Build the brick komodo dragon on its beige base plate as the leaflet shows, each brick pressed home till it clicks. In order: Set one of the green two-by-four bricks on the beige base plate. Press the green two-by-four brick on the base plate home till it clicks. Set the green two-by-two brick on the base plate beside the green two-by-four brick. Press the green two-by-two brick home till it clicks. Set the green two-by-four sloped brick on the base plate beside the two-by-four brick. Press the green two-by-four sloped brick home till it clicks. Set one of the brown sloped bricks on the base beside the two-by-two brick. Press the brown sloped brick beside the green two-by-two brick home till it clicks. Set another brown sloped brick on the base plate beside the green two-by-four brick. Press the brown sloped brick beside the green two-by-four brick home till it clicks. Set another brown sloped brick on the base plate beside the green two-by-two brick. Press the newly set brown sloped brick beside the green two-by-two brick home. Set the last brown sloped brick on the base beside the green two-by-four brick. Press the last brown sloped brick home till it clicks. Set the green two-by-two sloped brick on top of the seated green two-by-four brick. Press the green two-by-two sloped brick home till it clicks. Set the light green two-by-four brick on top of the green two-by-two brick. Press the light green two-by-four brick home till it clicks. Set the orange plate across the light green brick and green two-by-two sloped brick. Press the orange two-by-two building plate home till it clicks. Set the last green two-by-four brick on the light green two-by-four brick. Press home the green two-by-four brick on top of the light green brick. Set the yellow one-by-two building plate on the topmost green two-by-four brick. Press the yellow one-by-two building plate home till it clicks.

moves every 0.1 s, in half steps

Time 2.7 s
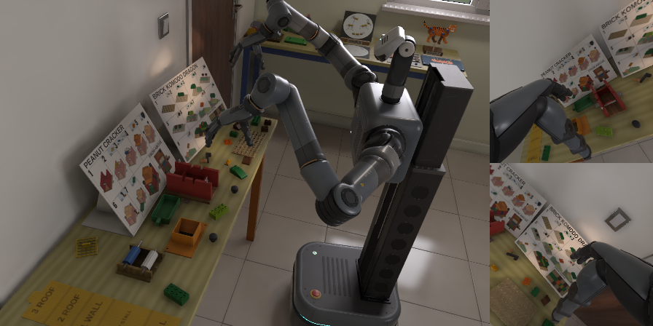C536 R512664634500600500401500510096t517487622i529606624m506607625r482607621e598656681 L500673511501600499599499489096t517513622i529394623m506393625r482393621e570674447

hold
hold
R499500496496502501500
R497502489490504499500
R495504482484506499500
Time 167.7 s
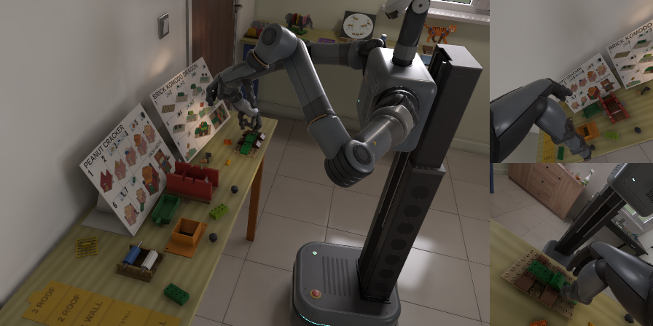C536 R517724615500600500595500470031t517523624i526571625m506570624r487540567e569657657 L500640511501600499599499489096t517513622i529394623m506393625r487460572e570642447

Lr500500495
R500498500 L498498499t500498501i500502501m500502500
R500484500 L491488489t500493502i499507501m500508500
R500466500500502500500 L480482477t500489502i499511501m500512500
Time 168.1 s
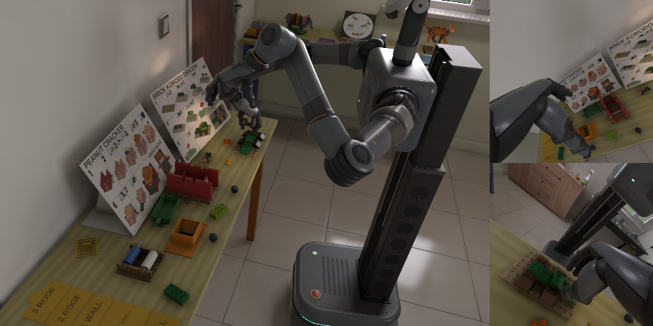C536 R517722615500600500595500470031t517523624i526571625m506570624r487540567e569656657 L499640510501600499599499489096t517510623i529398625m506396625r487460567e570641447

R501452498500514500500 L469510466t500490501i499512500m500512500
R501444498500528500500 L463554458t500488500i499511500m500512500
R500438500500534500500 L469584464t500490500i499512500m500512500
R500436500500534500500 L480594477t500490500i499512500m500512500
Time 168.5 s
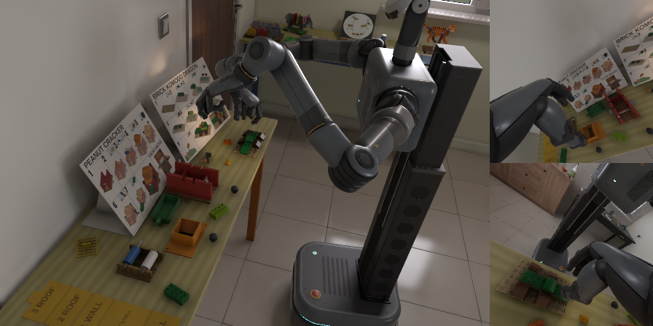C536 R517710615500600500589500454031t517523624i526571625m506570624r487540567e571652662 L492649502501600499599499489066t517496624i527413625m506413625r487460567e574645445

R500438500498534499500e517470526 L491592489504510501500t500489500i500504500m500505500
R499438502498534499500 L497584495509524498500i500504500m500505500
R499438502500534500500 L499578496511530497500t500497500i500504500r500500499
R498438499500534500500 L499576496513532498500t500502500i500501500m500501500r500500499
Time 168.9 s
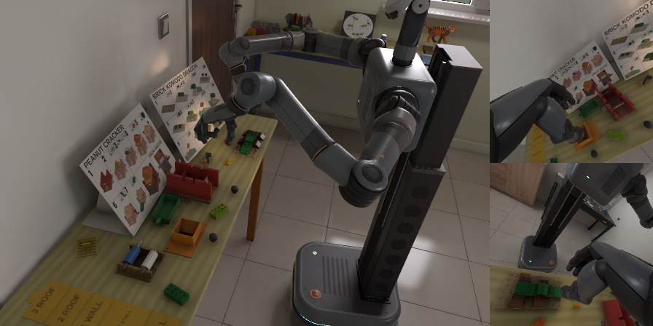C536 R517697615500600500574500433031t517523624i526571625m506570624r487540567e575646667 L491667500503600504597499475048t517486624i526421625m506420625r487460567e581653442

R494438500498534499500 L499578498513534498500t500499500i500501500m500501500
R491438502498534499500 L498576499512532495500t500489499i500505500m500506499r500500499
R491438502500534500500 L498576499512532493500t500500499i500501500m500501500r500500501
R491440503500534500500e514468515 L500576500512534493500t500501500i500499500r500500501
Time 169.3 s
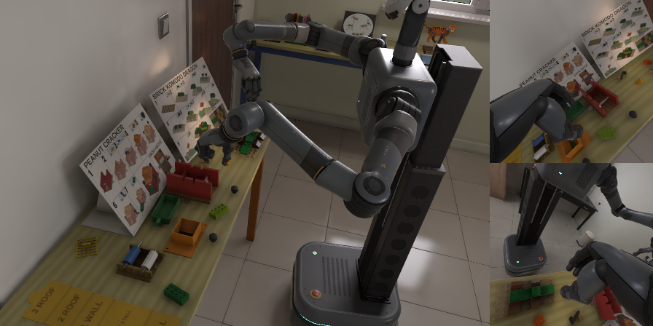C536 R516683615500600500554500416031t517523624i526571625m506570624r487540567e579641671 L491684500509599513587499451040t517481623i526424625m506424624r487460566e584661443

R487440502498534499500 L500576500511534493500
R482440503498534499500 L500578500508532494500
R476442503500534500500 L498586499506520495500
R471446506500534500500 L499596502
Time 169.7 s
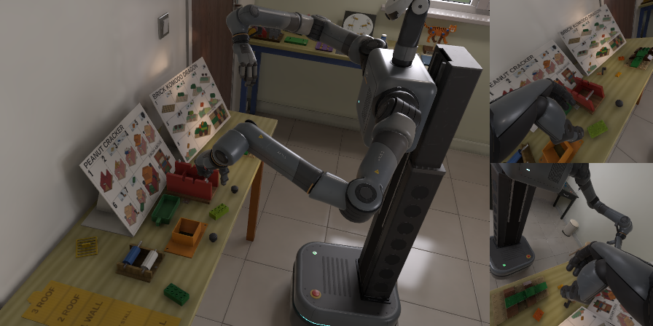C536 R512670616500600500530500405031t517523624i526571625m506570624r487540567e581635672 L491702500517597517575499433046t517485624i526422625m506422625r487460567e583669446

R467448505500534500500 L503600505
R465454506500534500500 L505602510499500502500
R467470505500528500500 L508590528
R476490503500520500500 L510574543
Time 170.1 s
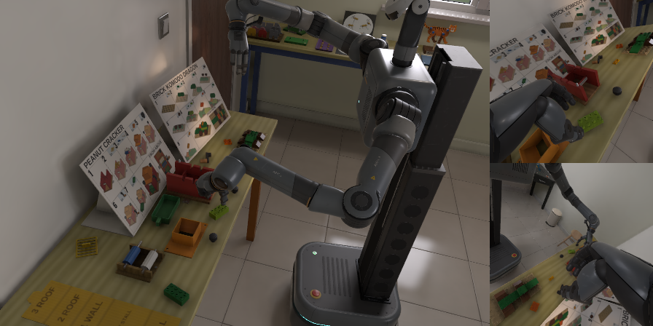C536 R505661617500600500506500400031t517523624i526571625m506570624r487540567e580631671 L492723503517597518574499433046t517485624i526422625m506422625r487460567e585677450

R487498502e502492501 L510552536
L506534521
R500500500499500502500 L504518507
hold
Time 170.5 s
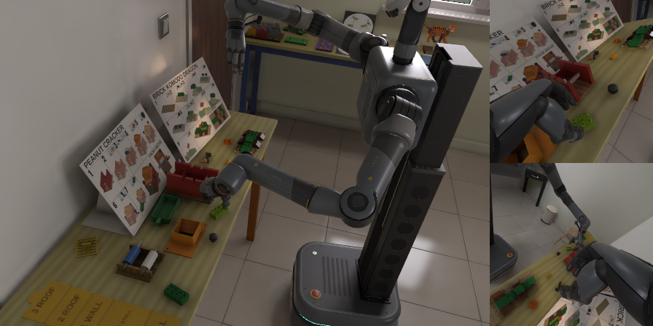C536 R503660617500600500502500400031t517523624i526571625m506570624r487540567e580630671 L494732509517597517574499433046t517485624i526422625m506422625r487460567e585680453

L500500500
hold
hold
L500508500
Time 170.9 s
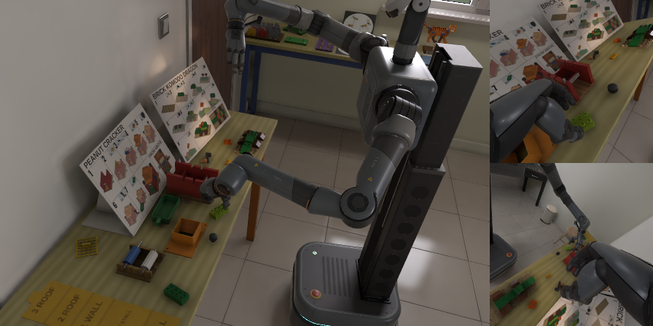C536 R503660617500600500502500400031t517523624i526571625m506570624r487540567e580630671 L494732509516597517574499433046t517485624i526422625m506422625r487460567e585680453

L500518500500498500500
L500528500
L500530500
L500528500
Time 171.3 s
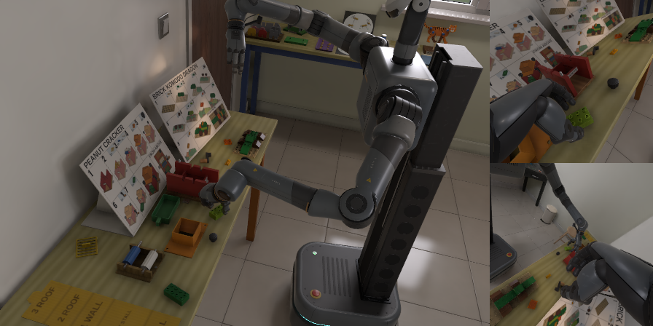C536 R503660617500600500502500400031t517523624i526571625m506570624r487540567e580630671 L493738509517597518575499434046t517485624i526422625m506422625r487460567e585682454

L502520501
L502514501
L500508500
hold
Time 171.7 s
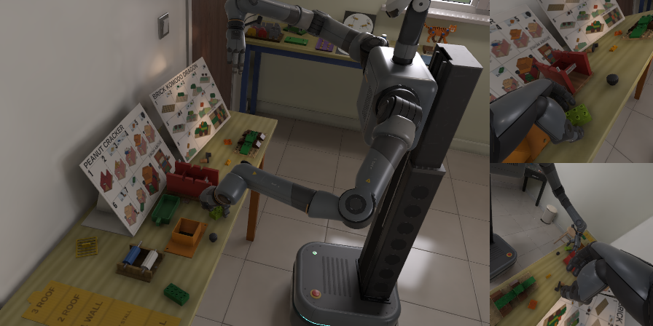C536 R503660617500600500502500400031t517523624i526571625m506570624r487540567e580630671 L494741509516597518575499434046t517485624i526422625m506422625r487460567e586683455

L500500500
L500500500t500497500i500502500m500502500
Lt500495500i500505500m500505500
Lt500495500m500505500
Lt500495500i499505500m500505500
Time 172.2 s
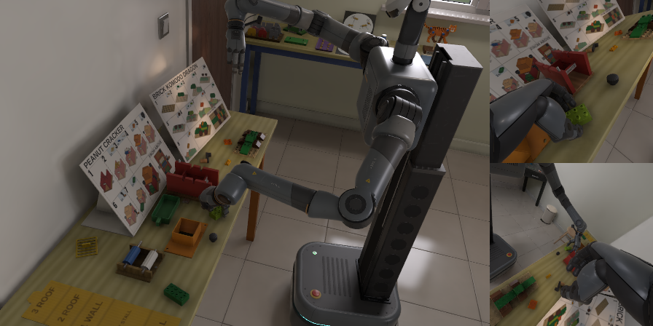C536 R503660617500600500502500400031t517523624i526571625m506570624r487540567e580630671 L494741509516597518575499434037t517480624i526427625m506427625r487460567e586683455

Lt500495500i499505500m500505500
Lt500496500i499506500m500505500
Lt500495500i499506500m500505500
Lt500500499i500501500m500505500
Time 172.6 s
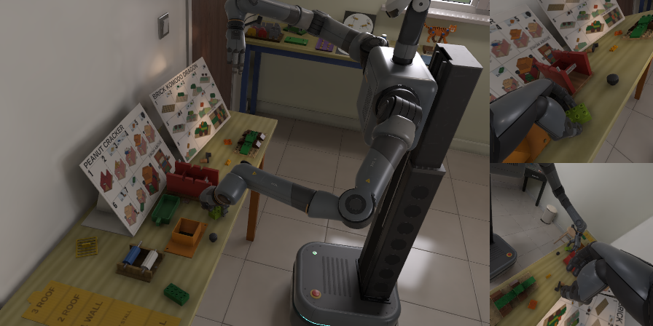C536 R503660617500600500502500400031t517523624i526571625m506570624r487540567e580630671 L494741509516597518575499434029t517477624i525432625m506432625r487460567e586683455

Lt501490498i500505499m500504499r500500499
Lt502479494i499509497m500508496r500500497
Lt503469490i499514495m500512494
Lt502471491r500500497
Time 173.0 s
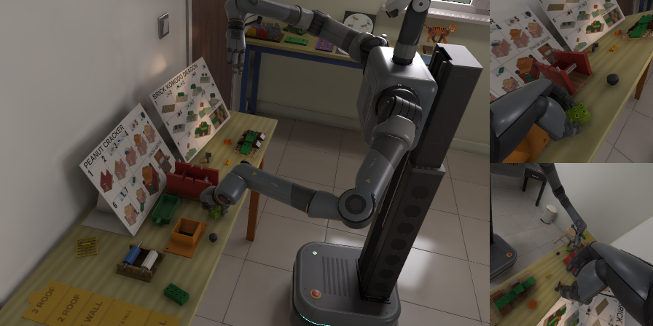C536 R503660617500600500502500400031t517523624i526571625m506570624r487540567e580630671 L494741509516597518575499434026t517475623i525433624m506433624r487460564e586683455

Li499515496r500500497
Lt503472490m500513495r500500497
Lr500500497
L500498500
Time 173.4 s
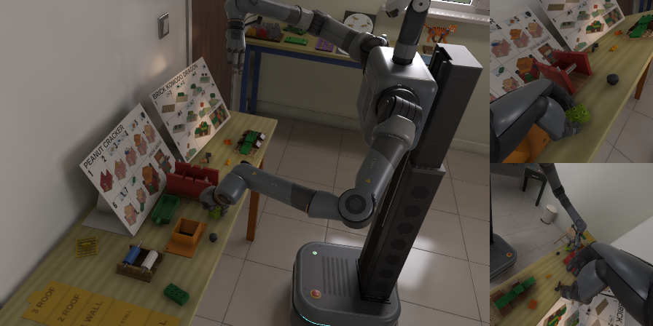C536 R503660617500600500502500400031t517523624i526571625m506570624r487540567e580630671 L494741509516597518575499434026t516475623i525433625m506432624r487460560e586683455

L500484500r500499497
L500462500
L500434500500496500500
L500408500500492500500r500499499
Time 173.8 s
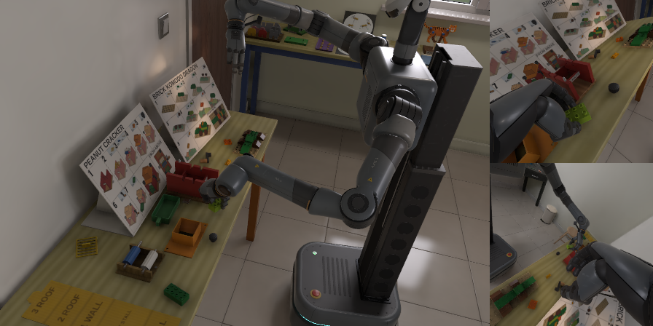C536 R503660617500600500502500400031t517523624i526571625m506570624r487540567e580630671 L493730509516597518576499435026t516475623i525433625m506432624r487459558e586681453

L502396501500492500500
L503394505501492498500
L503398518501492498500
L507404531500494500500t505472491r500499499
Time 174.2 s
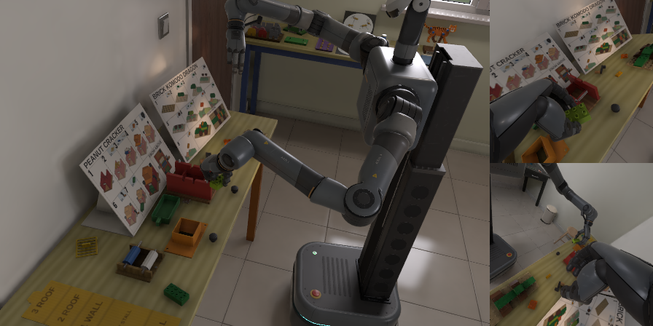C536 R503660617500600500502500400031t517523624i526571625m506570624r487540567e580630671 L494708511515597519580499440026t516475623i525433625m506432624r487458557e585674448

L512418552500494500500
L518434572500492500500
L522458588501492498500
L525482597501492498500
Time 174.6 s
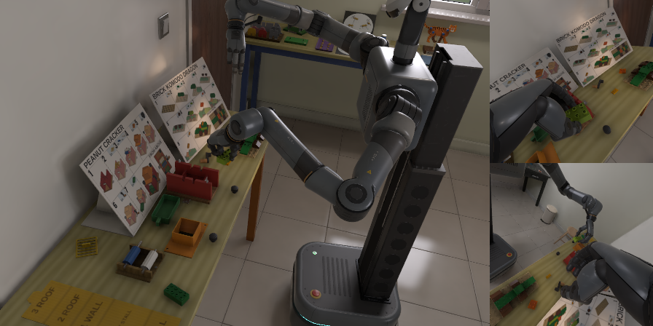C536 R503660617500600500502500400031t517523624i526571625m506570624r487540567e580630671 L498696528514597519584498445026t517475623i525432625m506433624r486457556e580672450

R500500500 L526502602500494500500
L526516602500494500500
L527522600502492501500
L527522600502492501500
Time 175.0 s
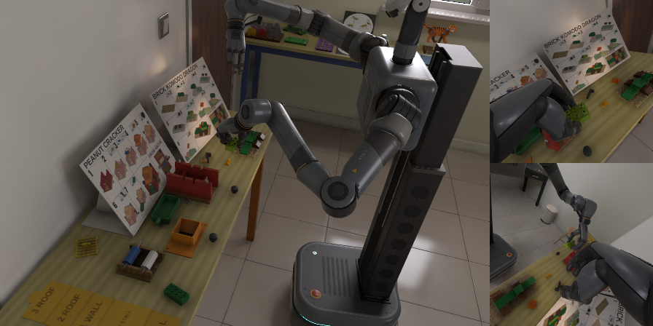C536 R503660617500600500502500400031t517523624i526571625m506570624r487540567e580630671 L504699550513597520587499450026t517475623i525432625m506433624r486457556e573678459

L527524600500492500500
L525524599499492502500
L525524599499494502500
L527522598500494500500
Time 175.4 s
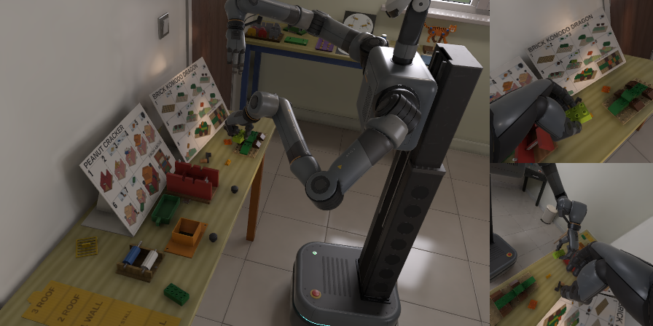C536 R503660617500600500502500400031t517523624i526571625m506570624r487540567e580630671 L509704571512597520589498455026t517475623i525432625m506433624r486457556e567684473

L527522598500492500500
L525522597500492500500
L525524599502492501500e482512576
L527524598501492502500
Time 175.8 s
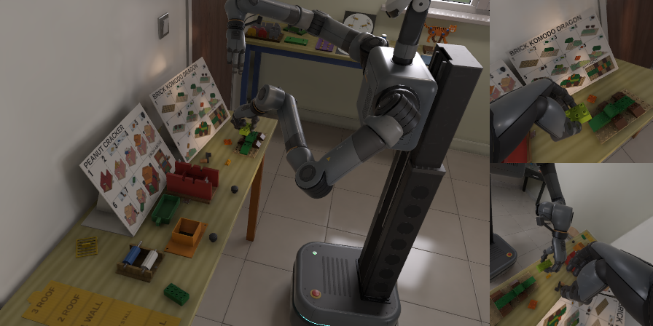C536 R503660617500600500502500400031t517523624i526571625m506570624r487540567e580630671 L514710593511597521592498461026t517475623i525432625m506433624r486457556e563688490

L526524595499492502500
L525526597500494500500
L525530597500494500500e489490578
L524534593501492502500e483478570
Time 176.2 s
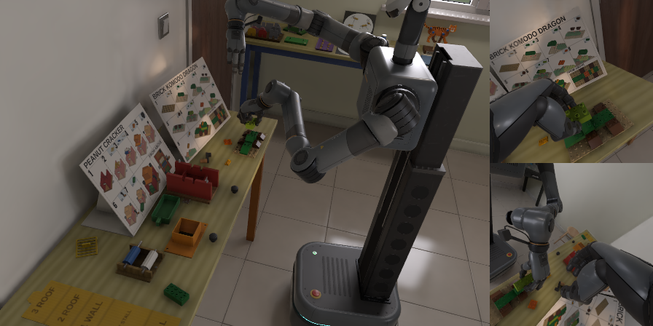C536 R503660617500600500502500400031t517523624i526571625m506570624r487540567e580630671 L520716614509597521594498466026t517475623i525432625m506433624r486457556e561688508

L522544582501492502500e497488566
L517554570500492500500e512500564
L510548543
L506538516502498501500t502472490
